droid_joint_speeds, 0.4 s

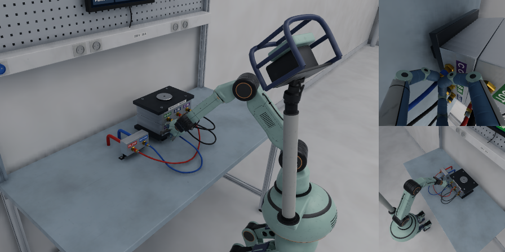R joints -13 27 101 93 -34 -40, 619 12 69, 64 -40 -66, 31 -65 70, 3, tips 0 -13 133, 0 0 124, -12 8 132. Torso joints 201. Base. Camera -278 1257 1009, 46 -73 -51, -83 -55 4

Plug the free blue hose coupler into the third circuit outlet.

[-0.02, -0.05, 0.09, -0.06, -0.01, 0.08, 1.00, 0.000, -0.016, 0.014, 0.021, 0.014, 0.018, -0.022, 0.012, 0.022, 0.000, 0.000, 0.000, 0.000]
